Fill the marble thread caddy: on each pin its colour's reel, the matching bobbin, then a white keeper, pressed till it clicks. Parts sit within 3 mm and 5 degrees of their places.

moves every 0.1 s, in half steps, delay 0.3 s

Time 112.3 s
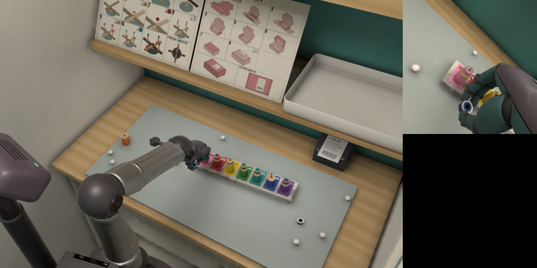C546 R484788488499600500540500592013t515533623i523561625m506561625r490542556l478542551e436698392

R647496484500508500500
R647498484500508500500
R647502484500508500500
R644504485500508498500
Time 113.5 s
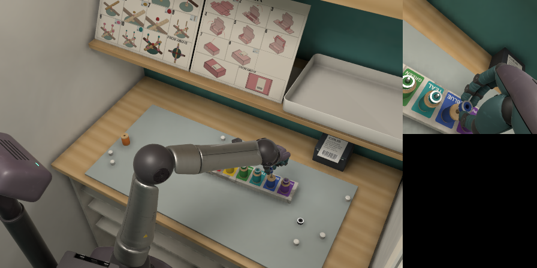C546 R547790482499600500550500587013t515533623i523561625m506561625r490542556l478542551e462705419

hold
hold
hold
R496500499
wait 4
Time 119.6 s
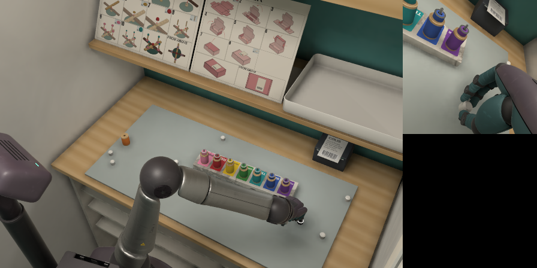C546 R553803443500600500562500578011t515534624i523560625m506560625r491540558l479539553e467704409

R446450622500488500500r499501499l500501499
R449458625502488500500r500502499
R459472622502490500500m500495498l500501500
R468484609502490500500
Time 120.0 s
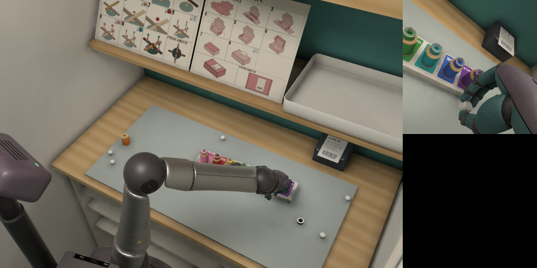C546 R543794462500600500557501582010t515534624i524560625m506560625r490541557l479540552e458701410

R480496588500492500500t502512496i499493498l500501500
R488500565
R493502537t502513496
R496500517502498499500
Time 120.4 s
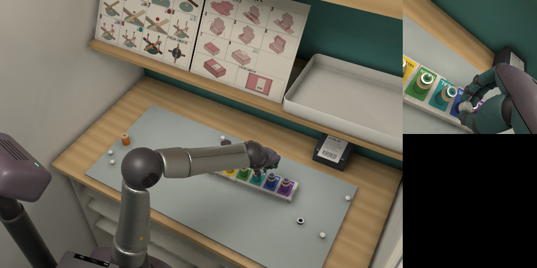C546 R537789481499600500552500586010t515534624i524560625m506560625r490543556l478541551e456702414

hold
hold
hold
hold
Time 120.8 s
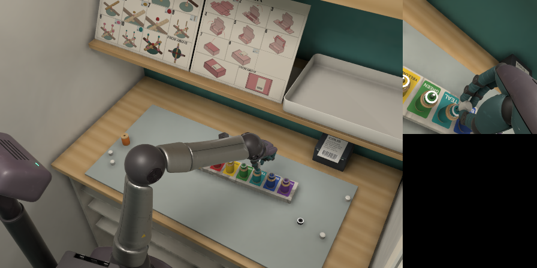C546 R536790488500600500550500586010t516535624i524560625m506560625r490543556l478542551e457703418

hold
hold
R501498496
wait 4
R499508498500500502500
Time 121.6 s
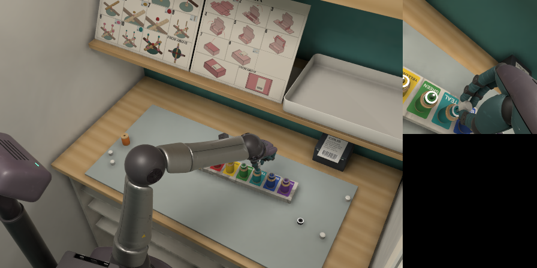C546 R536790488500600500550500587010t516535624i524560625m506560625r490543556l478542551e458703417

R499514496501500504500t501512496i498492497e506504510
R499520496
R500520498
R500518498
R500516498
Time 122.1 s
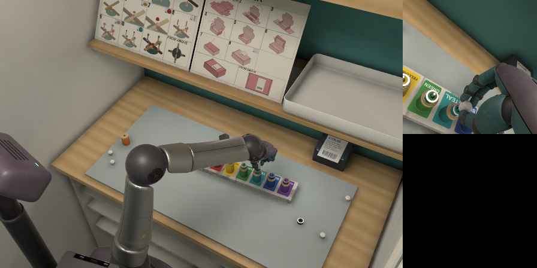C546 R536791488499600500550500587010t515535624i524559625m506560625r490543556l478542551e458703418

hold
hold
hold
Rt501509497i499494498m500496499
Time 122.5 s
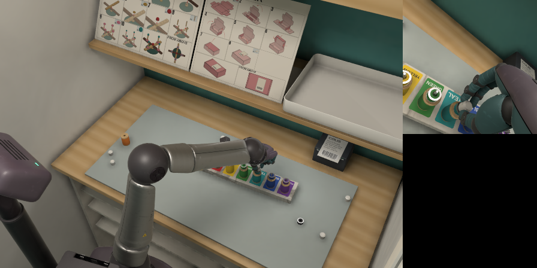C546 R536794488498600501550500587010t515535624i524560625m506560625r490543556l478542551e459704419

R499498498t500503499i500498499m500499499
R499488498t500499500i500501500m500501500
R499478498t500497500i500503500m500503500
R500470494500500498500t500495500i500505500m500505500
R497472487t500494500i500506500m500506500r500498503l500498504
R496480476499500496500i500504500m500504500r500497504l500499503
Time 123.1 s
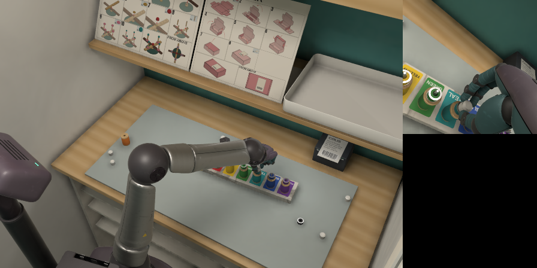C546 R536794488498600501550500587012t515534624i524561625m506561625r490543556l478542551e459704419

R496488468r500498507l501498505
R497498472l500500503
R498506483r500499503l500500503
R498520493r500500502l500500502
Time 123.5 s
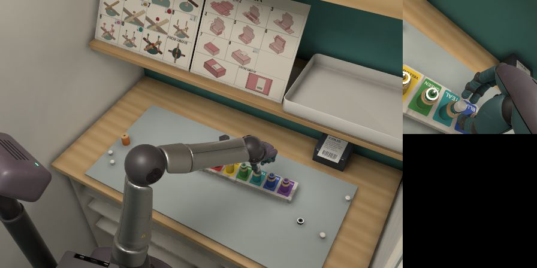C546 R536790486499600501550500587024t515528624i524567625m506567625r490541559l478540554e457703417

R499530498r500500502
R499536498r500500502l501500501
R499542496t500500501l501500501
R497540495i500502502r500500501
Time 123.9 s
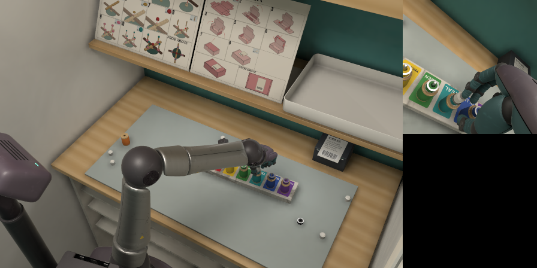C546 R536791483500600500550499587025t515527624i524567625m506567625r490540564l478540557e456702415

R497530495i500503502l500499501
R496510493i500505503
R496492493
R497488495i500505503
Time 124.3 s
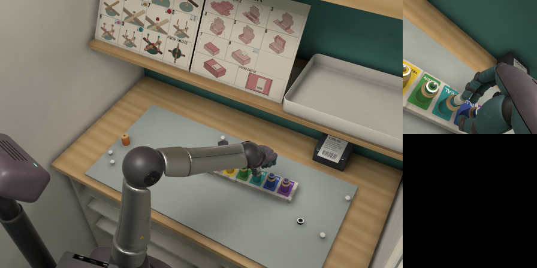C546 R536791484502600503550497586024t515527625i524564623m506567625r490540566l479540559e457702415

Ri501504502
hold
Ri500499499
Ri500497498
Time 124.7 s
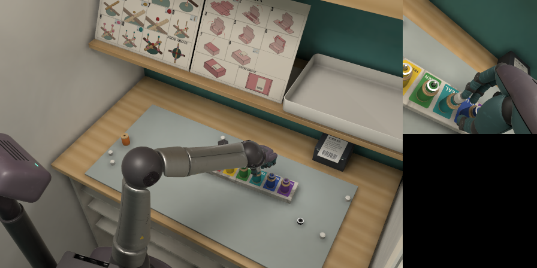C546 R536791483500600501550499587025t515527625i523567626m506567625r490540566l478539559e456702415

hold
hold
hold
hold
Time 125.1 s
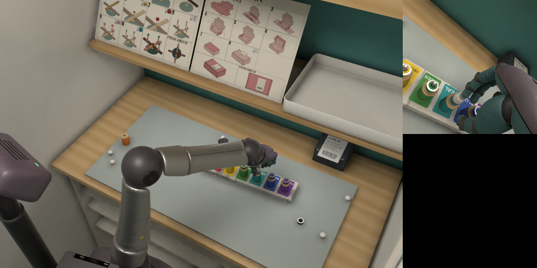C546 R536790483500600500550500587025t515527625i524567625m506567625r490540566l478539559e456702415

hold
R492490516t500492499i500508500m500508500
R482482539
R468480568t500493500
R456488590
R448500606
R443512618
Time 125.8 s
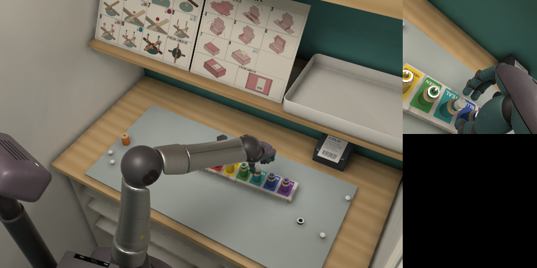C546 R534788487500600500550500587039t515520624i524574625m506574625r490540566l478539559e456702416

R442522621
R442532621
R443538618
R446542616
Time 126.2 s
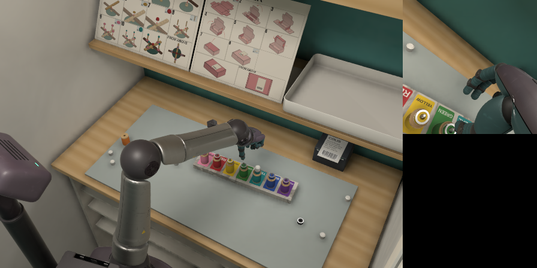C546 R526789504500600500550500587042t515518625i524575625m506575625r490540566l478539559e454704422

R446548614
R447554612
R452556599
R460556585
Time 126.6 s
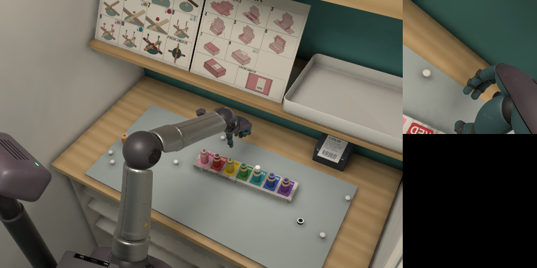C546 R517795524500600500550500587042t515518625i524575625m506575625r490540566l478539559e453708434

R470550560
R479542540
R488526522
hold
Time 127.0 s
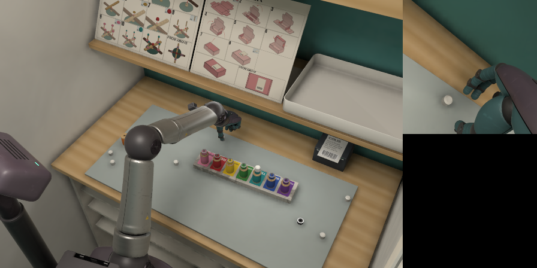C546 R510804540500600500550500587042t515518625i524575625m506575625r490540566l478539559e452716447

hold
R500500498
hold
hold
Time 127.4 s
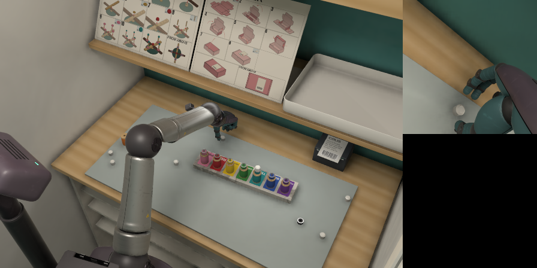C546 R507809544500600500550500587042t515518625i524575625m506575625r490540566l478539559e451720452

hold
Re495504505
R503498497
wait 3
R499516498t500507500i500494500m500495500
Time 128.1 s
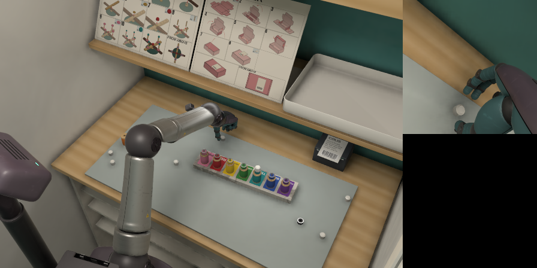C546 R508809544500600500550500587042t515518625i524575625m506575625r490540566l478539559e451720452

R499532498t500514500i500488500m500488500
R499538496t500513500i500488500m500488500
R501530496t500511500i499489500m500488500
R501516496t500504499i499498500m500499500
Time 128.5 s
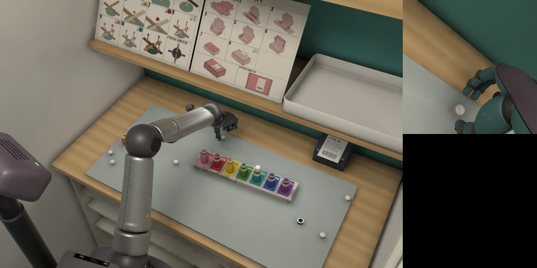C546 R508810544500600500550500587035t515522625i524571625m506572625r490540566l478539559e451720452

R500506498t500503500i500496500m500496500
Rt500504498i500498499m500498499
R500498498t501509497i499495498m500495498r500501498l501501498
R502486490t502515495i499493498m500494497r500500497
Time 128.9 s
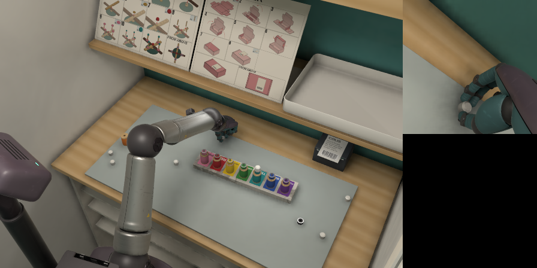C546 R508814543500600500550500587014t515533625i524561626m506562625r490540566l478539559e452722453

R505468479r500500497l501500497
R513446456t501513496r500500497l500500498
R521432435t501512496r500500497l500500498
R529422412r500500497l500500498
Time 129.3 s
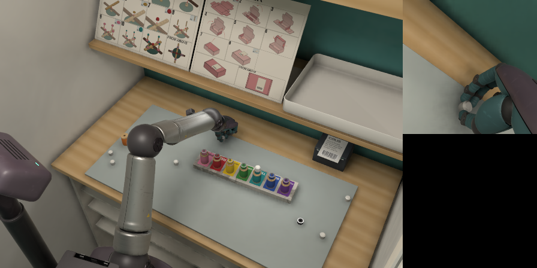C546 R508814543500600500550500587010t515535624i524560625m506560625r490540564l479540558e452722453

R535420397
R537420388i498493497r500500497l500501498
R538426382
R540434376r500501498l500501498
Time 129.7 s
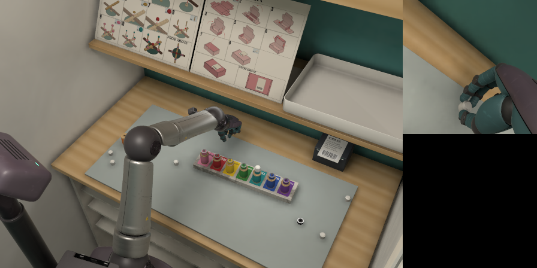C546 R511803533500600500550499587010t515535624i524560626m507560625r490540560l479540555e452715445

R540444374
R539462380
R536480392r499501499l500501499
R529498412
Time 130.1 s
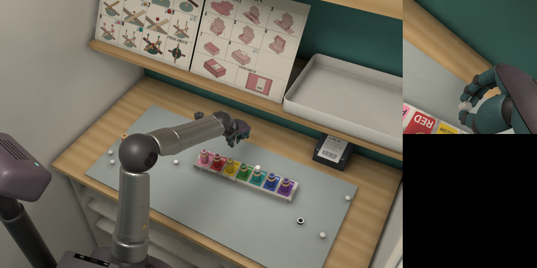C546 R518792514500600501550499587010t515535624i524559625m506560625r490541558l478541553e452706430

R520508437
R510510461r500501499l500500499
hold
hold
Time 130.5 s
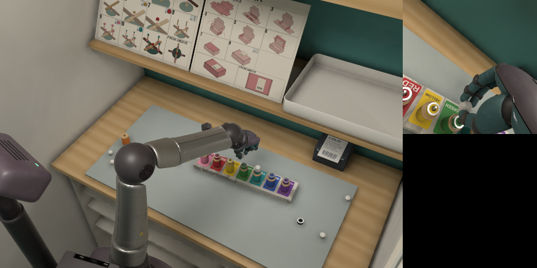C546 R523788497500600500550499587010t515535624i524559625m506560625r490542557l478542552e451702418

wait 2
R500506498502500500500
R500514498506500500500
R501520496
R501520496
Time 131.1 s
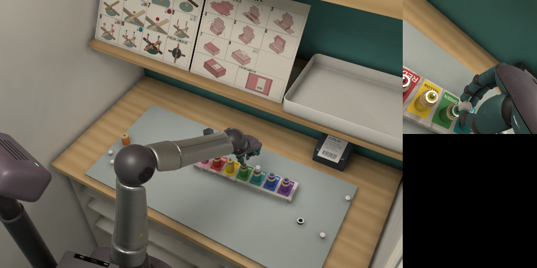C546 R524790494500600500550500587010t515535624i524559625m506560625r490542556l478542551e452702416

R500520498502500500500
R500516498
R500510498
hold
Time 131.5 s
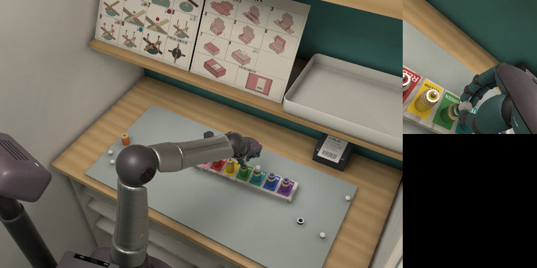C546 R524792494500600503550498587010t515535624i524559625m506560625r490542556l478542551e453702416

hold
hold
Rt500506498i499497499m500497499
R499496498t500499500i500499500m500499500
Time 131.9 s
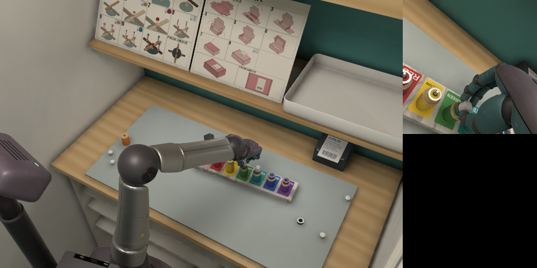C546 R525794494500600503550497587010t515535624i524559625m506560625r490542556l478542551e454702417

R499488498t500498500i500502500m500502500
R499478498t500496500i500504500m500504500
R500472494498500500500t500495500i500506500m500506500r500499502l500499501
R499472487496500499500t500495500i500505500m500505500r500497503l501497503
R498480477r500499506l500499504
R496488468496500501500r500499504l501499503
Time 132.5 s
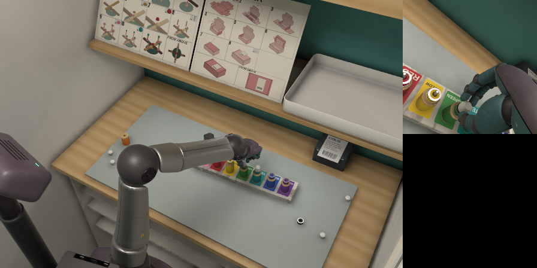C546 R524793494500600503550497587015t515532624i524562625m507562625r490542556l478542551e453702416

R497498472r500500503l500501504
R498506483r500500502l501499504
R498520491r500500502l501499504
R499530498r500500502
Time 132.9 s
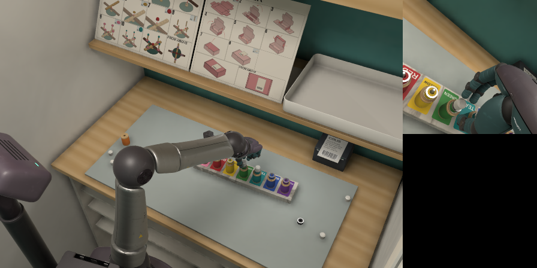C546 R524790491500600501550499587025t515527624i524567625m507567625r490540561l478540555e451701414

R499536498r500500502l500500501
R499542496i500501501r500500502
Ri500503502
R498530493
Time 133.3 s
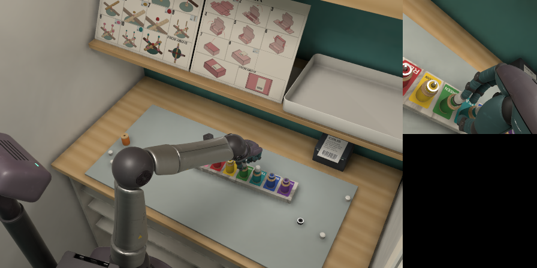C546 R524791489500600501550499587024t515527624i524566625m507567625r490540564l479539559e451701414

R498510493i500505503
R498492493i500506503
R498488493
Ri500505502
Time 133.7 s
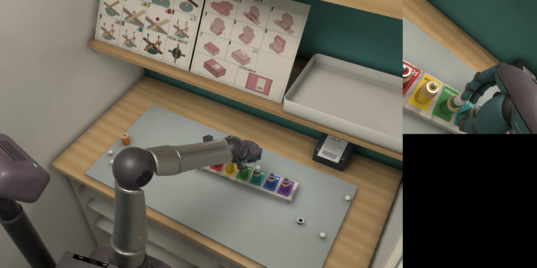C546 R524791490501600503550496586023t515527624i523564624m507567625r490540566l479539559e452701414

hold
Ri500498499
hold
hold
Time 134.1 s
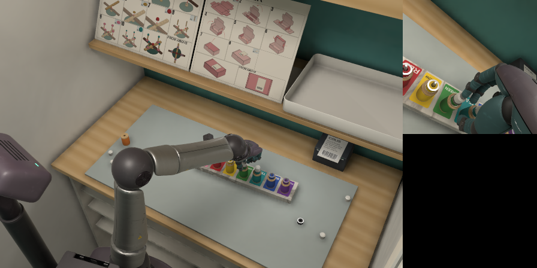C546 R524790489500600501550499587026t515527624i523569627m507567625r490540566l479539559e451701413

hold
hold
R498500500
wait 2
R481488503500498500500t500492501i500508500m500508501
R456480509
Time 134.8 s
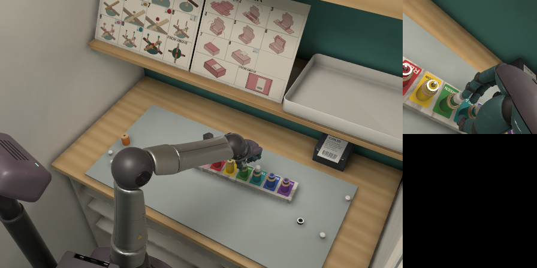C546 R524790489500600500550500587025t515527624i523567626m507567625r490540566l479539559e451701413

R423474518500496500500t500493500m500506500
R397476523500496500500
R379484529500494500500
R368494532
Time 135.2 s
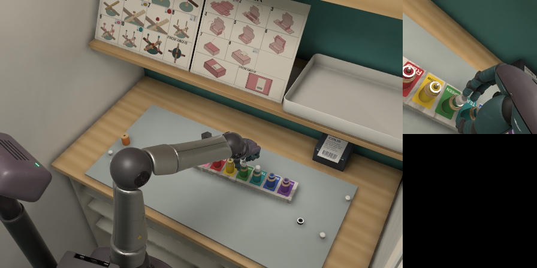C546 R522789490500600500549500587037t515521625i523573626m507573626r490540566l479539559e449700413

R364506538500494500500
R363518541500494500500
R369530545500494500500
R372542548500494500500
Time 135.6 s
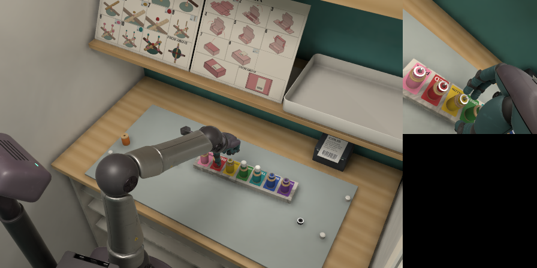C546 R504786494500600500547500588041t515519624i523575626m507575625r490540566l479539559e442699406

R381558552500494500500
R391570555500494500500
R410578551
R428576546501496502500e479514575
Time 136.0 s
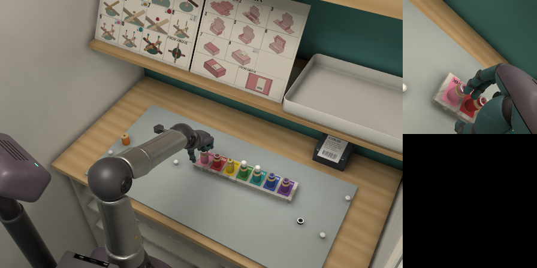C546 R482790502500600500544500590041t515519624i523575626m507575625r490540566l479539559e439698404

R452566535502496500500e481516567
R471550526e484514554
R486530515e492510533
R494514507e496506517
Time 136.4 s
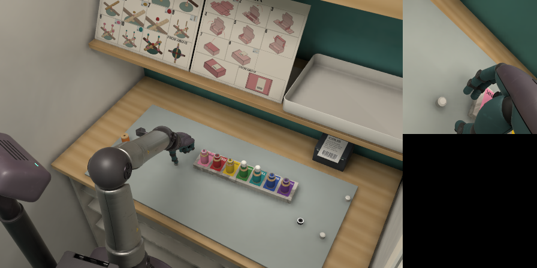C546 R466802510500600499542500591041t515519624i523575626m507575625r490540566l479539559e437700414

Re499502506
hold
hold
hold
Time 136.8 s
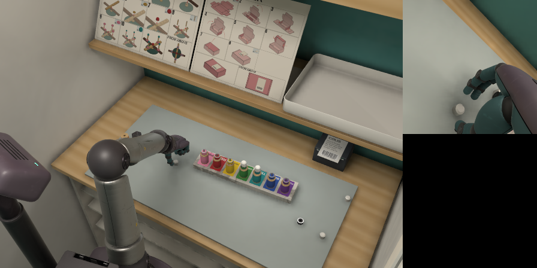C546 R462809514501600500540500591041t515519624i523575626m507575625r490540566l479539559e435702421

hold
hold
R503498497
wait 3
R501498496
hold
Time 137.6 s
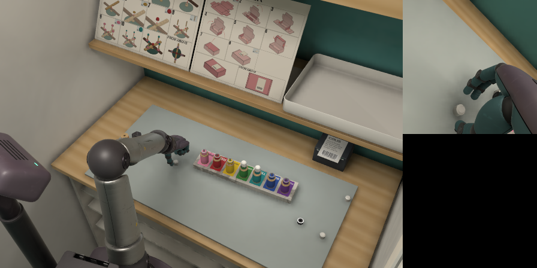C546 R462809514500600500541500591041t515519624i523575626m507575625r490540566l479539559e435702421

hold
R501516496500500502500t500512500i500487500m500488500
R501530496
R501536496t500512500i500486499m500488500
R500528498t500509500
R500516498t500503500i500496500m500495500
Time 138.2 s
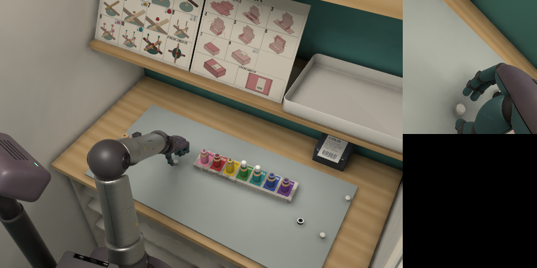C546 R462810514500600500541500591029t515524624i524568626m507568626r490540566l479539559e435702421

Rt500499500i500500501m500499500
Rt501504498i499498499m500497498r500500499
R501498496t501511497i499495498m499496498r500500497l501500497
R502484492t501510497i499496498
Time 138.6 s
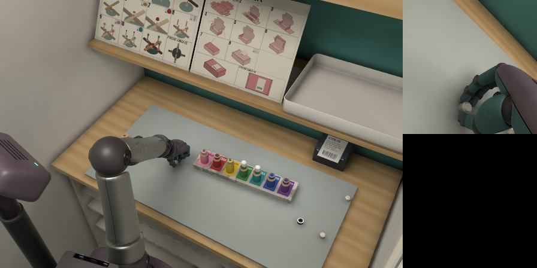C546 R462814514500600500541500591013t515532625i524559626m507560626r490540566l479539559e436703425

R505466487i500496499m500496499r500500497
R514440479t501509497i499495498m500495498r500500497l501501497
R526420472500502500500
R544406466r500500497l500500498
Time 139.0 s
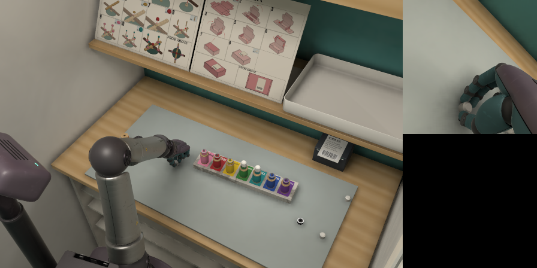C546 R463814514500600500541501591011t515533624i523559625m506560625r490540563l479539557e436703425

R561404464500504500500t501510497m500495498r500501497l500500498
R583412466l500500498
R599424468i499495499r500501498l500501498
R613442471500502500500t500511497
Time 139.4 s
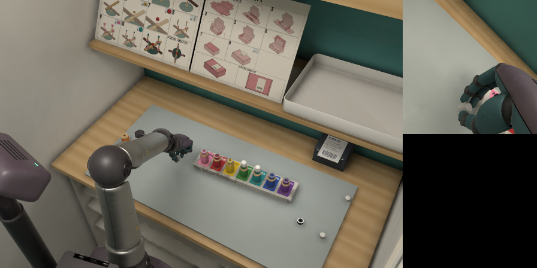C546 R467801509500600500541500591011t515533624i523559625m506559625r490540560l479539554e437700415

R622458475500502500500i499494498m500494498r499501498l500501499
R628474477500504500500l500501499
R629488479t501512497r500501499
R620500481
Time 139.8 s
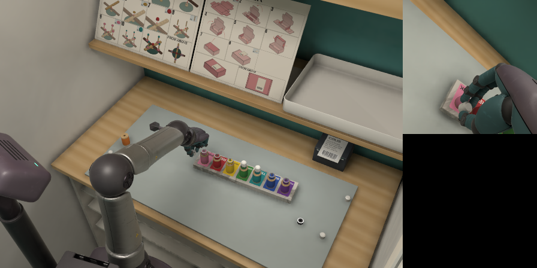C546 R483789505500600500543500590011t515533624i523559625m506559625r490541557l479540552e440698407

R608508482500502498500t502513496r500502499
R583512484m499493497
R559512486500502500500
R534510490
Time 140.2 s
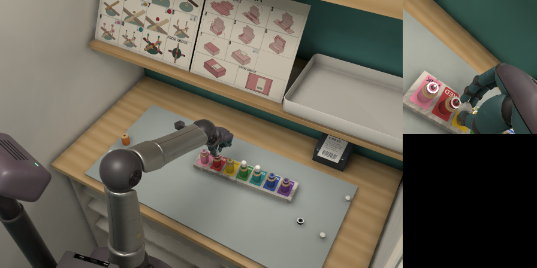C546 R503788502499600500544501590011t514533624i523558625m507559625r490542556l478541551e444699411

hold
hold
hold
hold
